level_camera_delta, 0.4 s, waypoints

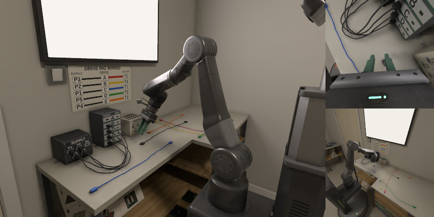R -116 371 933, -44 86 -25, -50 0 87, 29. Base. Camera 459, 0 25 97, 100 -2 0

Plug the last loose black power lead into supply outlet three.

R517526532500456499500 B500500500
